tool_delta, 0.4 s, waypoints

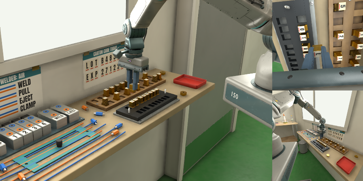R 1 488 1260, -1 100 0, -80 -1 60, 15. Base. Camera 1329, 1 37 93, 100 -3 0

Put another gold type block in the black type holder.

R566465506501500500485 B500500500
